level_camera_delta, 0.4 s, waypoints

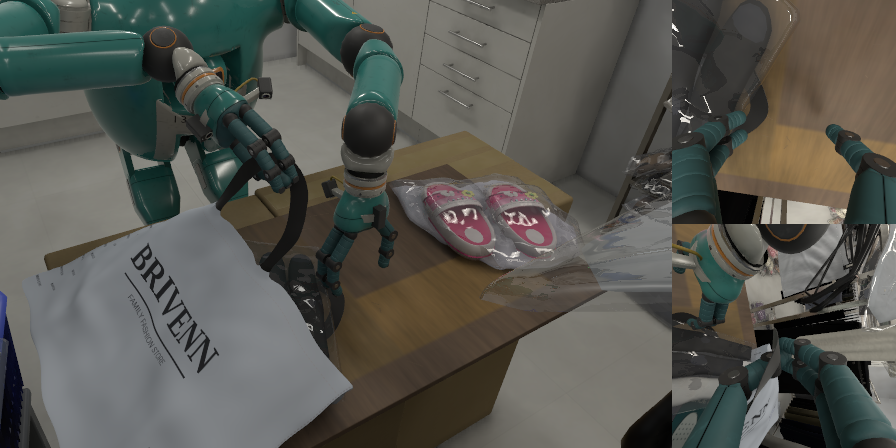R -47 379 589, 70 42 -58, 15 -88 -46, 0, tips 0 0 144, 12 1 145, -12 -1 146. L 66 577 640, 1 100 -9, 78 5 62, 88, tips 0 56 146, 12 -49 146, -12 -49 147. Camera 618, 3 60 80, 100 -6 0

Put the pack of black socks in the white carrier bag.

R500500500500499499500t500523484i500481489m500480488 L495500496498498501471t500487500i500518500m500519500
